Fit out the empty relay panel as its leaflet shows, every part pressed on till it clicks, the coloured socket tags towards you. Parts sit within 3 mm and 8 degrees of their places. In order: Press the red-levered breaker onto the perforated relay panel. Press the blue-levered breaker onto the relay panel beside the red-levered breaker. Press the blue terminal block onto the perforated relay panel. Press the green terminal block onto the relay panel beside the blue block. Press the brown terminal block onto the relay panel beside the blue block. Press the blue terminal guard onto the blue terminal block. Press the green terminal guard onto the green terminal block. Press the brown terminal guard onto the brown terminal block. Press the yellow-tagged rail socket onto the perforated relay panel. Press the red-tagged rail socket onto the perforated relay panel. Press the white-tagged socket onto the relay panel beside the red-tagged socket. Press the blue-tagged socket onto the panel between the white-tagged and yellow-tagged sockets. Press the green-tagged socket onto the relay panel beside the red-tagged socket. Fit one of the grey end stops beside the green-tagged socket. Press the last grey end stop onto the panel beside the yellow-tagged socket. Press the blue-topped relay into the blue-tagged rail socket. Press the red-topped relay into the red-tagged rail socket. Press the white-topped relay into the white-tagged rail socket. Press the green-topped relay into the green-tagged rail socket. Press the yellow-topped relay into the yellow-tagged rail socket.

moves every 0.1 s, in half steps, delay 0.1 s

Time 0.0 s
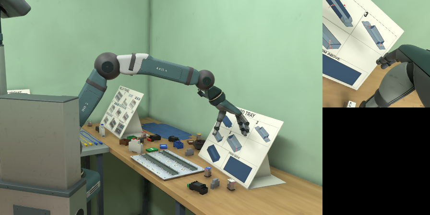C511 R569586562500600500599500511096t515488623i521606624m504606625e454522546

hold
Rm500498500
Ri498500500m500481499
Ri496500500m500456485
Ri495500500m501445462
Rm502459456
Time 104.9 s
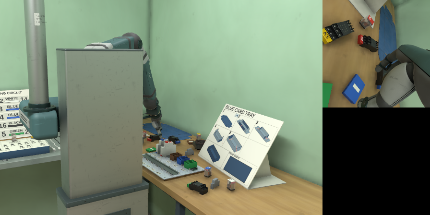C511 R503623683535594501497500600043t515507624i515587625m506544574e468503605

R518554498
R508550500503502500500
R503540500
R501530499
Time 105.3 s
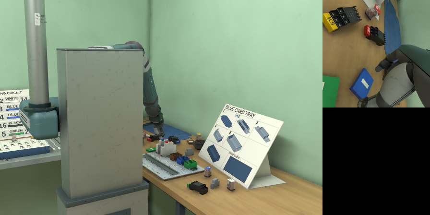C511 R506634683534594500499500600043t515507624i515587625m506544574e471512606

R501516499500500500500
R500506500
hold
hold
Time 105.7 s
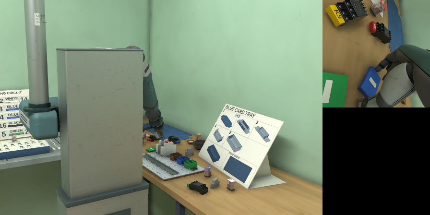C511 R507638683534594500499500600044t515507624i515587625m506544574e471516606

Rt500505500i500495500
Rt500510500
Ri500495500
Rt500503500i500495500
Rt500502500i500495500
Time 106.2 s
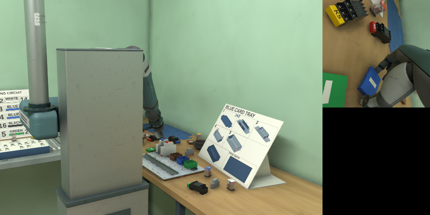C511 R507638683535594500499500600034t514514625i515582625m506544574e471516606

Rt501500500i501498500
R500500500500502503500t501501500m500500499
R503500500500512511500t501503500i500498500m500500498
R504500501502526521500m500500497
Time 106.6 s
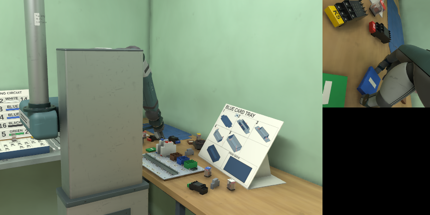C511 R507638683533594500501500600033t515514625i515580625m506544573e471516606

R506500500505538530500
R506500500506546534500i500497500
R506500500511550535500m500500499
R506502497512550534500
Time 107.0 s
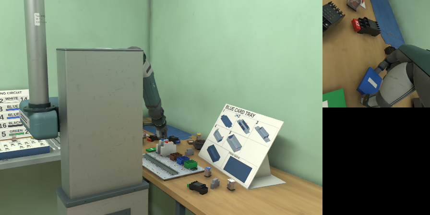C511 R507637683510599497530500595032t515514625i515580626m506544571e472517605

R506502497515548531500
R504502496518546528500
R504502496517538522500
R503502497512524514500
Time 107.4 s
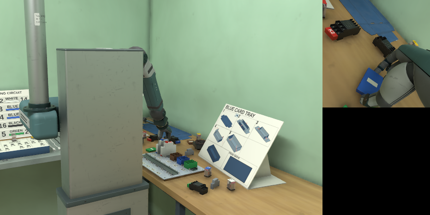C511 R507638683488599510562500579032t515514625i515579626m506544570e474517605

R499502501496484490500
R496502504479452469500
R496502504482460475500
R499502501
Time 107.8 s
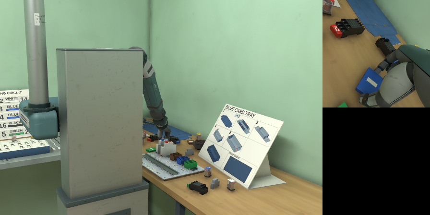C511 R507638683496600503550500587032t516514625i515579626m506544570e474517605

Rt498503500
hold
Rt498505499i501495499
R500500500t499512498i501489498m500500499
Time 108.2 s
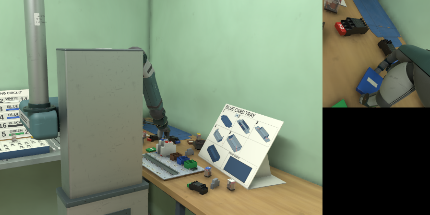C511 R507638683498600502547500588032t516514625i515579626m506544570e473517605

R499496499t500519497i502481497m500500497
R497474492t501523496i502479496
R494450480i502478496m500500497
R494420463t502523496m500500497
